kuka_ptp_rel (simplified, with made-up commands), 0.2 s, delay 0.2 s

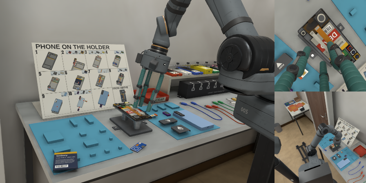R joints 0 82 34 112 11 44 -37, 335 -328 80, 23 6 -97, 94 26 24, 44. Torso joints 747. Base. Camera 647 439 390, -34 -89 -30, -94 32 10

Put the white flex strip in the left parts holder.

PTP_REL {A1 0.07, A2 -0.12, A3 0.09, A4 -0.16, A5 -0.04, A6 0.08, A7 0.07}
